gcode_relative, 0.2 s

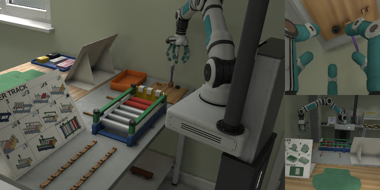R 507 -480 212, 0 1 -100, 35 -94 -1, 70, tips 0 -43 147, 41 -13 147, 26 35 147, -25 35 146, -41 -13 146. Base. Camera -289 1046 756, 51 -75 -42, -81 -58 7

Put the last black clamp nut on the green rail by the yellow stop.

G91 G1 X-8.6 Y-31.3 Z-43.0 A0.1 B0.1 C3.3 S70.5
